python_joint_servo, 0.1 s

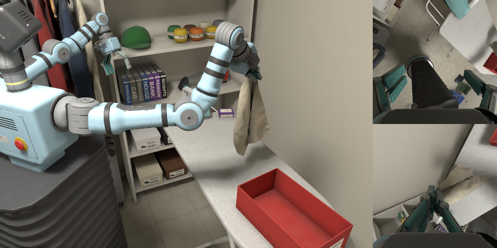R joints 76 65 74 44 -112 84, 413 -610 1271, 66 -21 -72, -68 26 -69, 2. L joints 100 -13 16 25 -114 15, 520 17 1175, -8 -34 -94, -12 -93 35, 120. Torso joints 368. Camera -481 -766 1624, 78 36 -52, 40 -92 -3
right.servo_j([1.327, 1.127, 1.286, 0.769, -1.950, 1.465])
right.gripper.move(0.002)
left.servo_j([1.746, -0.219, 0.273, 0.439, -1.984, 0.264])
left.gripper.move(0.120)
torso.move(0.368)

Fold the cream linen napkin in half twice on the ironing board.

right.servo_j([1.326, 1.128, 1.286, 0.770, -1.949, 1.466])
left.servo_j([1.745, -0.220, 0.274, 0.439, -1.984, 0.264])
